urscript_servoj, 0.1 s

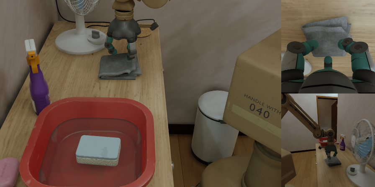R joints 56 47 138 0 90 -71, 361 -490 79, 0 0 -100, 97 26 0, 49, tips 0 -35 120, 31 18 120, -30 17 120. Torso joints 100. Camera 1014 226 624, -57 -56 -60, -71 70 3
servoj([0.9758, 0.8169, 2.4022, -0.0040, 1.5714, -1.2410])
rq_move(161)
set_thumb([0.000, -0.035, 0.120])
set_index([0.031, 0.018, 0.120])
set_middle([-0.030, 0.017, 0.120])
set_torso([0.100])

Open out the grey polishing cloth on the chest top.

servoj([0.9750, 0.8166, 2.3945, -0.0038, 1.5703, -1.2401])
rq_move(178)
set_thumb([0.000, -0.030, 0.120])
set_index([0.026, 0.015, 0.120])
set_middle([-0.026, 0.015, 0.120])
